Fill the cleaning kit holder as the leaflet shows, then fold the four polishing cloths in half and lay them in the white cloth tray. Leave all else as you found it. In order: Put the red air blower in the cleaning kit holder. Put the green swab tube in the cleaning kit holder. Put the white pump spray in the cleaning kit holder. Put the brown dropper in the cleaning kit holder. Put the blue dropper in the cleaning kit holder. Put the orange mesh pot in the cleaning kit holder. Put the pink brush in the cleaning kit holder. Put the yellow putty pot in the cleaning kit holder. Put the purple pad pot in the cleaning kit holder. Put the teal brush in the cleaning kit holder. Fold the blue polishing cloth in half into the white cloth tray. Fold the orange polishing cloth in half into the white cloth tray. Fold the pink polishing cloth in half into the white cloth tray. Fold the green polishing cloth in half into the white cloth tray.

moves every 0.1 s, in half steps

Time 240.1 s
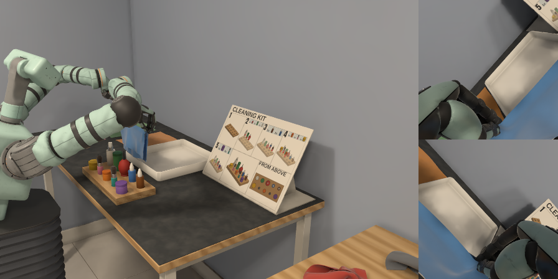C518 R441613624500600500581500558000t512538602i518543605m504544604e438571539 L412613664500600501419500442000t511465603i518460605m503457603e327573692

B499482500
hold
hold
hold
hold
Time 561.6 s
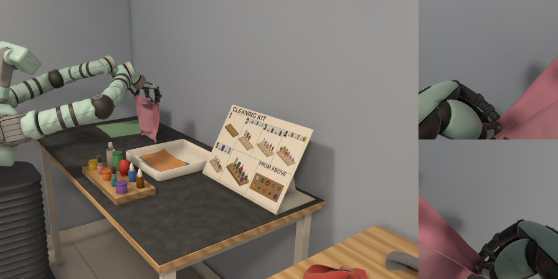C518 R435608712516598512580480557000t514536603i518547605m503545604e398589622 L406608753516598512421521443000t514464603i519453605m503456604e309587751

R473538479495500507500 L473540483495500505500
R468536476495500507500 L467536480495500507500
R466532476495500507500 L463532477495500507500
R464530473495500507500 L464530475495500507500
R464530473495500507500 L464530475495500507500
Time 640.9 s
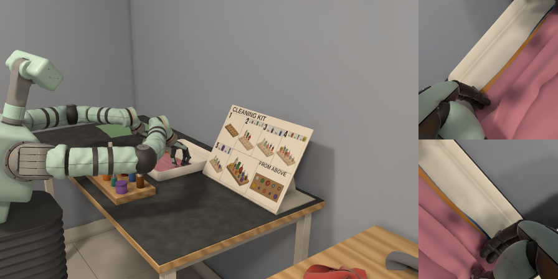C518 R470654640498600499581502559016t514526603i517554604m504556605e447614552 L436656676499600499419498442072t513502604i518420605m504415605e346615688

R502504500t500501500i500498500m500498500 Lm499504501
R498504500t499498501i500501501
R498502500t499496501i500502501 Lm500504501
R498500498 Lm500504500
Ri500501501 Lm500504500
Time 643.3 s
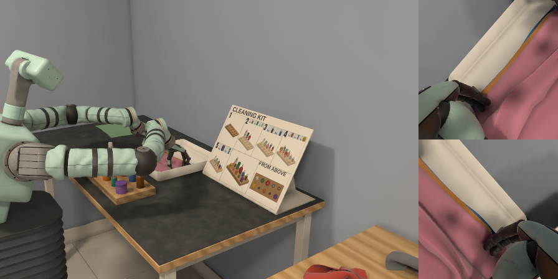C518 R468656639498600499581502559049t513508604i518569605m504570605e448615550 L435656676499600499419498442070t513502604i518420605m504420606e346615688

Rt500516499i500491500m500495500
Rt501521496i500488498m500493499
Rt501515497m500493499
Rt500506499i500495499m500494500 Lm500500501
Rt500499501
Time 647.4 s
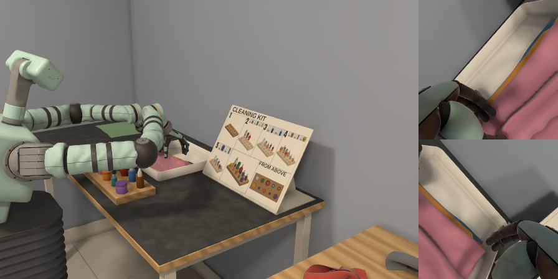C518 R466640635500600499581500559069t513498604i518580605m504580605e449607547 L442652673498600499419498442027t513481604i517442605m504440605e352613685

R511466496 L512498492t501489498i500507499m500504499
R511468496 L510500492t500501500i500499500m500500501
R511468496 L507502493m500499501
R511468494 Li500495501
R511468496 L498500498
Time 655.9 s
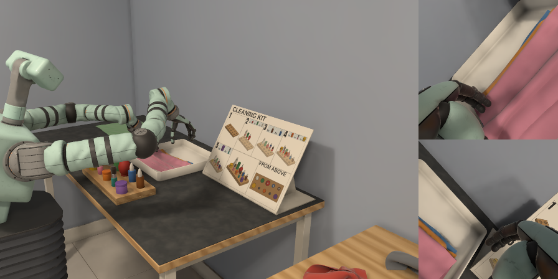C518 R473625634500600499581500559064t513501605i518577605m504578605e448600548 L433652673499600499419499442061t513498605i518425605m504424605e345613689

R493494507502502498500t500504500i500497500m500499500 L498474500502500500500t500495500i500506500m500505500
R492494513502504498500t501513500i500492500m500496500 L498464502t500496500i500505500m500505500
R491492519500504500500t500503500i500497500m500496500 L499454504502500498500t500497500i500504500m500505500
R488492522500504500500t500503500m500495500 L502446511m500501500
R485492528500506500500t500501500i500498500m500499500 L506448523500502500500t500488499i500508500m500503500
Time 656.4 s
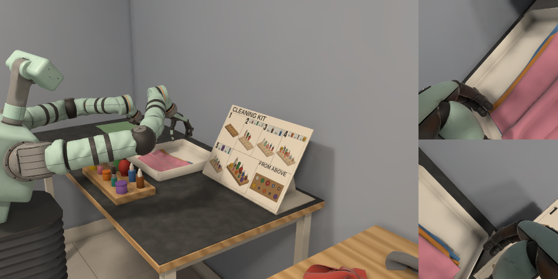C518 R471624639500600500583500556047t513510605i518569605m504570605e447599552 L434640675500600500419500442048t513491605i518431605m504429605e345608689

R482492531500506500500t500512498i500492499m500497499 L510452534500506500500t500499500i500501500m500501500
R480492535502506498500t500500499i501500500m500498500 L513456543500508498500t500491499i500506500m500505500
R479492537502508498500t500497500i500502500 L512460547500508498500t500504500i500497500m500501500
R480494535500508500500 L512464549500508500500t500504500
R480494533500506500500 L514466549502506500500
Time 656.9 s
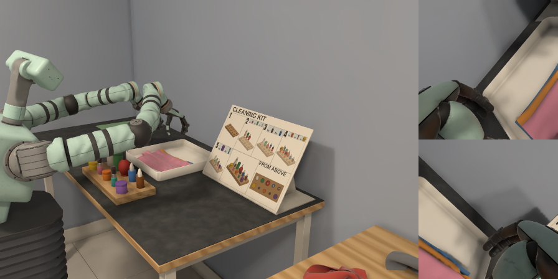C518 R466623650500600500587500550045t513511604i518568605m504568605e442597563 L438630688499600500415499448043t513488604i518433605m504432605e346604689

R483496527500504500500 L514464545502506498500m500499500
R484496522500504498500 L511466541502508498500
R487496516502504498500 L508472534
R490496512 L507476528500504500500
R493496507500502500500 L505482517
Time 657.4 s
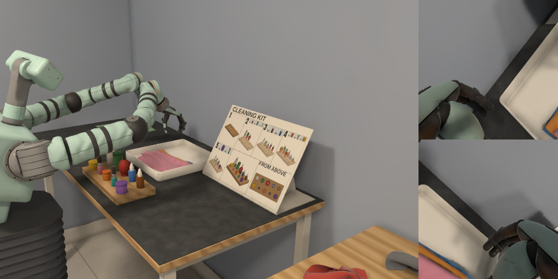C518 R463623656500600500588500547046t513510604i518568605m504568605e438596570 L441623699499600500412499453045t513490604i518432605m504431605e349601686

R495496503 L503488509
L500494502502500498500
hold
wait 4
R499496496 L499496496
hold
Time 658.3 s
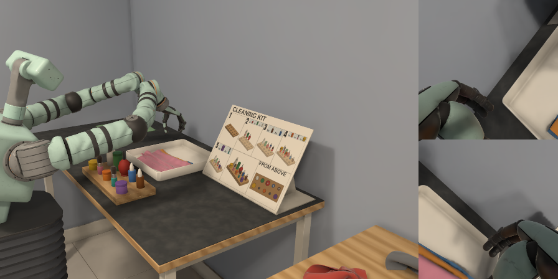C518 R463622656500600500588500547046t513510604i518568605m504568605e437595571 L441622700500600501412500453045t513490604i518432605m504431605e349601686

hold
hold
B500502500
B501508502
L496496499 B501518503
B502527505
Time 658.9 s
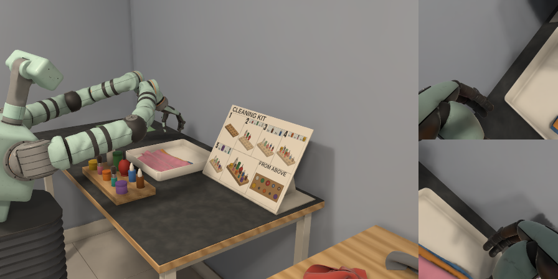C518 R461622659500600501588500547046t513510604i518568605m504568605e435595575 L439622702500600501412500452045t513490604i518432605m504431605e347600690

B502536507
B503544509
B503550509
B503556510
B504561512
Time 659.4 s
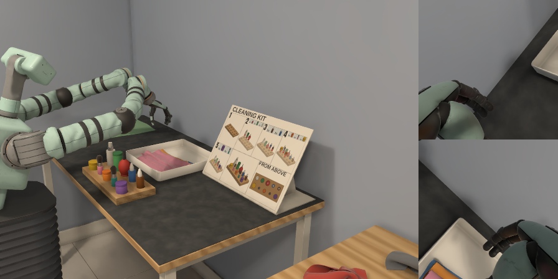C518 R443623686500600500587500550046t513510604i518568605m504568605e421595600 L420622728500600501414500449045t513490604i518432605m504431605e328601712

B504565513
B504567513
B504567513
B504566513
B504564512
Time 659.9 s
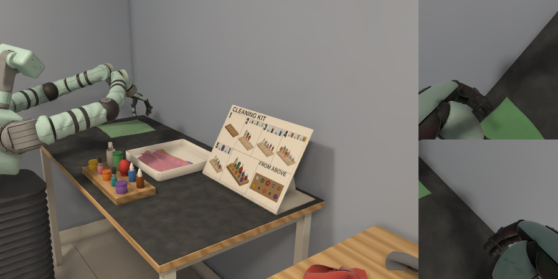C518 R416622723500600500584500554046t513510604i518568605m504568605e398595637 L391622765500600501416500445045t513490604i518432605m504431605e301600743

B503561511
B503556511
B503550510
B503544508
B502536507
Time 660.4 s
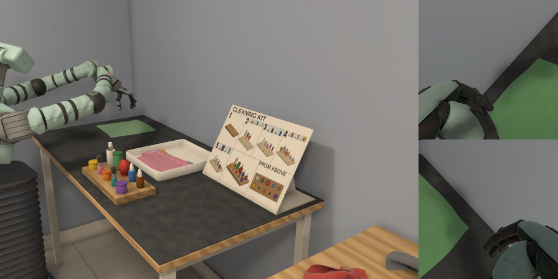C518 R393622752500600500582500557046t513510604i518568605m504568605e379595665 L366622793500600500419500442045t513490604i518432605m504431605e277600768

B502526505
B501517503
B500509502
hold
hold
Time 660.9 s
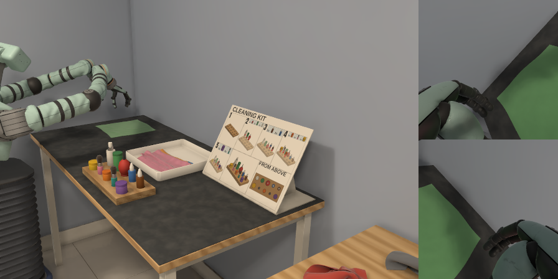C518 R386622760500600500581500558046t513510604i518568605m504568605e373595673 L359622801500600501419500441045t513490604i518432605m504431605e270600774

hold
hold
hold
hold
hold
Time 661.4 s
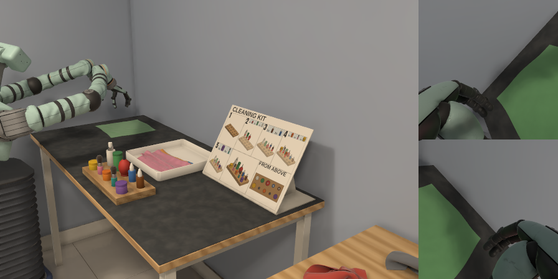C518 R386622760500600500581500558046t513510604i518568605m504568605e373595673 L359622801500600501419500441045t513490604i518432605m504431605e270600774

R501500496 L500500498
R502506498 L502506500
R506514503 L506514503
R511520506500502500500 L511520506500502500500
R517530507 L515528509
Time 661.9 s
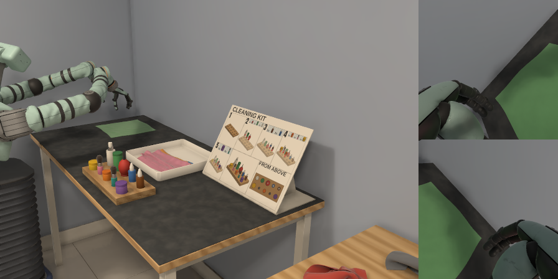C518 R388626761500600500582500558046t513510604i518568605m504568605e372597674 L361626802500600500419500442045t513490604i518432605m504431605e272602774

R519538509500502500500 L516536511500502500500
R521540510 L520542514500504500500
R521542510500502500500 L520542516
R520546512 L520544514500502498500
R520544512502502498500 L520544514
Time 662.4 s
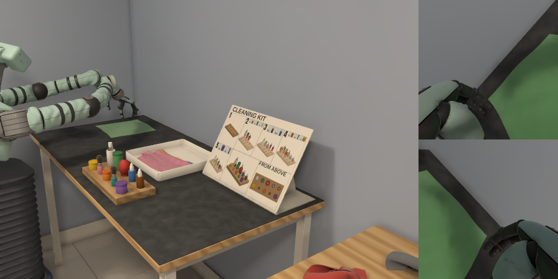C518 R394637765500600499582501557046t513510604i518568605m504568605e370603677 L366637806500600500418500443046t513490604i518432605m504431605e278607770

R517546509502504498500 L516546511502502500500
R513548506 L513548508502502500500
R510546502 L508548503
R504544499 L502544500
R498536498 L498536498
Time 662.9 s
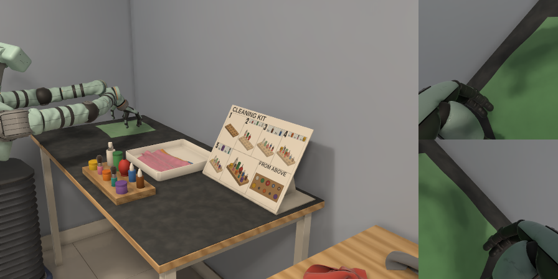C518 R398652768500600500583500555046t513510604i518568605m504568605e367610680 L371652809500600500417500445046t513490604i518432605m504431605e284613766

R497528495 L497526495
R497518495 L497518495
R497508495 L495508495
R499502496 L495500495
hold
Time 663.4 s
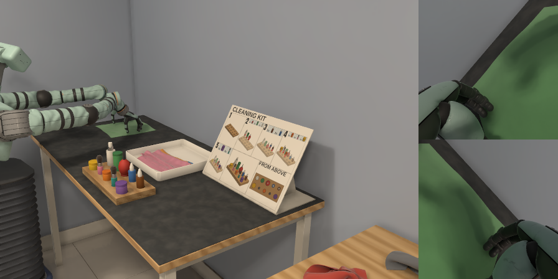C518 R398657768500600500583500555046t513510604i518568605m504568605e366613680 L371657810500600500417500444046t513490604i518432605m504431605e284615765

hold
R497496493
hold
hold
L493494495
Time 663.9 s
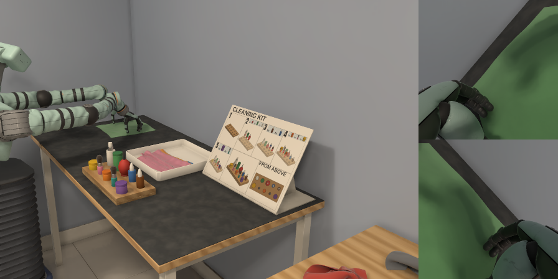C518 R398657768500600500583500555046t513510604i518568605m504568605e367613680 L371657810500600500417500444046t513490604i518432605m504431605e284615765

hold
L495496495
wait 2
R497498495
R497500495 L495498495
R499502496 L495502495
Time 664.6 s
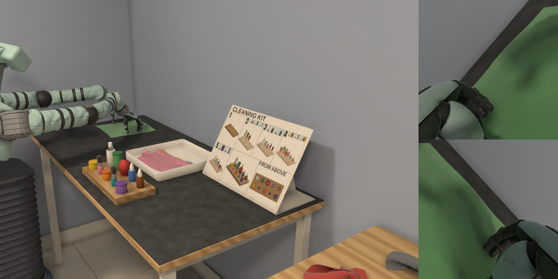C518 R398658768500600500583500555046t513510604i518568605m504568605e367613680 L370657809500600500417500444046t513490604i518432605m504431605e283616766

R499504496 L497502495
L497500495
R497502495 L497500495
R497504495
hold
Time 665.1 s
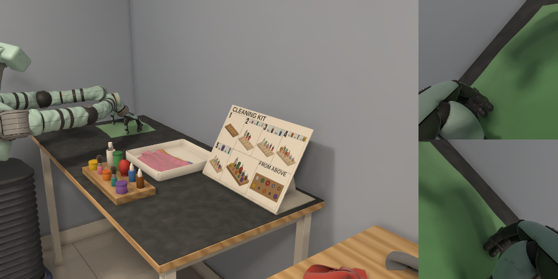C518 R398659768501600500583499555046t513510604i518568605m504569605e366614680 L370658809500600500417500444046t513490604i518432605m504431605e283616766

R499502496 L497500495
hold
hold
L496500497
hold
L497502495
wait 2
Rt500505500i500495500m500495500 Lt500495500i500505500m500505500
L496500497
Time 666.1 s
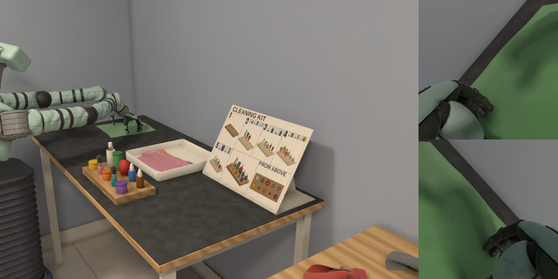C518 R398658768500600500583499555044t513511604i518566605m504568605e366614680 L370659809500600500417500444044t513489604i518434605m503432605e283616766

Ri500495500 Li500505500
R499504496t500505500i500495500m499500500 Lt500495500i500505500m500505500
Ri500495500 Li500505500m500505500
R499502496t500505500i500496500 Lt500495500i500505500m500505500
Rt500505500i500495500 Lt500495500i500505500m500505500
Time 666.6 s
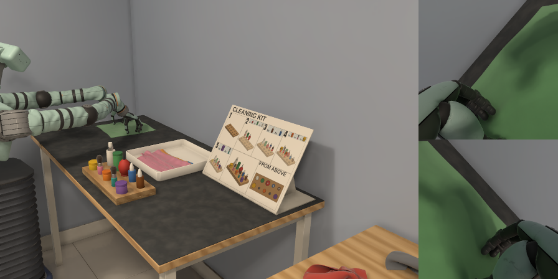C518 R398658768500600500583500555039t513512605i517560605m503569605e366614680 L370659809500600500417500444035t513486605i518440605m503437605e283616765

Rt500505500i500495500 L498502498i500505500m500505500
Ri500495500 Lt500495500i500505500m500505500
Rt500506500i500495500 L497502495t500494500i500506500m500505500
Ri500494500m501500500 Lt500494500i500507500m500505500
Rt500506499i500497499 Lt500493499i500503499m500505500
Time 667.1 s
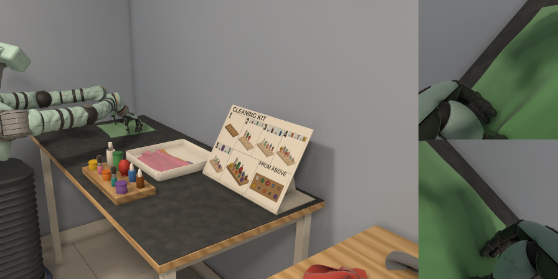C518 R398658768500600500583499555034t513516605i518557606m503568605e366614680 L370658809500600500417501444025t513481605i517442607m503444605e283616765

Rt500506499i500498499 Lt500493500m500505500
Rt500506500i500499499 Lm500505500
Lt500495500m500505500
R499502496i500499500 L496500497t500493500m500506500
Rt500506499 Lt500493499
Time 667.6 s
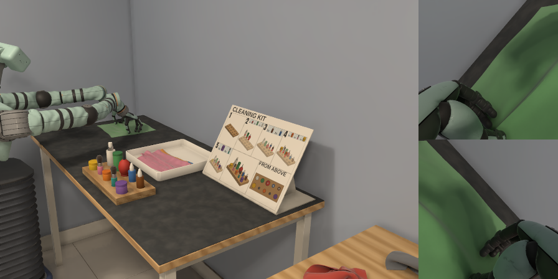C518 R398658768500600500583500555030t513520605i518556605m504569605e366614680 L370658809500600500417500444014t513475605i517445605m503451606e283616765

Rt500506499 L498502498t500496499m500501499
Rt500503499i500499500 Lt501487496i500507498m500504498
Rt501512497i500493498m500496500 L496502497t502479492i500514496m500507497
Rt502522493i499487496m500493499 Lt503474488i499517494m501509496
Rt503527490i499483494m500491498 L498500498
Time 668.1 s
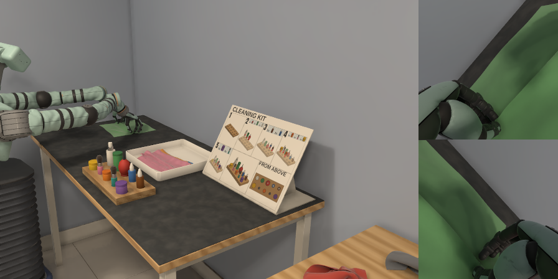C518 R398659768500600500583500555011t514534601i517547603m504566605e366614680 L370659809500600500417500444000t513464602i517452603m504456604e283617766

R497502495m500491498
R497502495i500490496m500492498 L496502497t503482491
Rt502514494m500494499
Rt502514494i500488496
R499502496t502514494m500497500 Lt503484492i500510496
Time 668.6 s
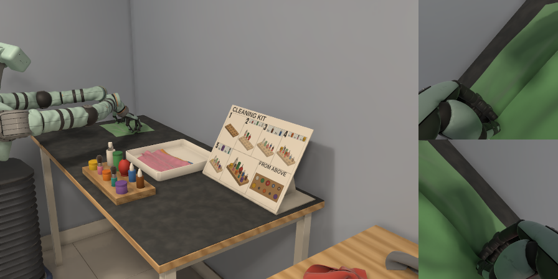C518 R398659768500600500583500555003t514537601i519548604m504557603e366614680 L370659809500600500417500444000t513463602i517452603m504456604e284617765

Rt502515493i499486495m500497500 Lt502485493i500509497m500506498
R498504498t502515493m500497500
Rt502516493i497486494m500497500 Lt502486494
Ri497486494m500497500 L496504497i500508497
Ri498485494 Lt502487495m500505498
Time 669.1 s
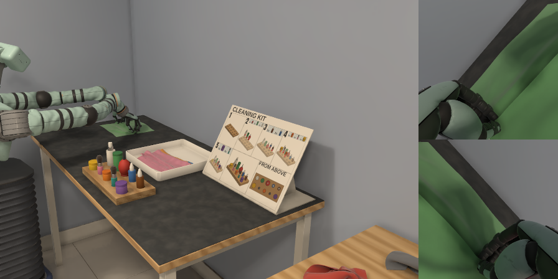C518 R398659768501600500583499555000t513538601i519547604m504554603e366614680 L370659809500600500417500444000t513463602i517452604m504456604e284617765

R501502496t503516492m500497499 Lt502488495i500507498
Rt502516492i496485494m500497499 Lt501489496i500506498
Rt502516492 Lt501490496m500504498
R496500497m500497499 L496502497t501491496i500505498
Ri497485493 Lt501492497i500504499m500504499
